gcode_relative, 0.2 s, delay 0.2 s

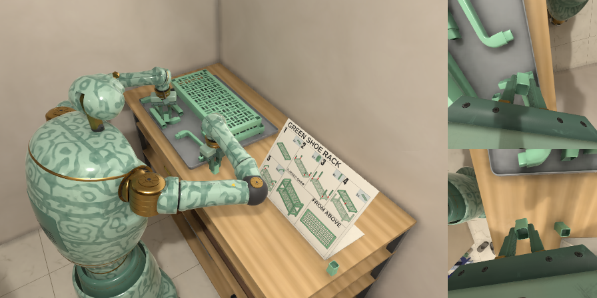R 465 -163 872, -1 1 -100, 100 -9 -1, 24. L 554 238 864, -1 0 -100, -72 69 1, 24. Base. Camera -195 -823 1825, 54 50 -68, 67 -74 -1

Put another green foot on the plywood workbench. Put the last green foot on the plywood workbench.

T1 G91 G1 X-1.7 Y-35.9 Z-1.8 A0.1 B0.3 C1.9 S0.1
T2 G91 G1 X-29.4 Y-0.7 Z-2.8 A0.4 B0.1 C13.8 S0.2
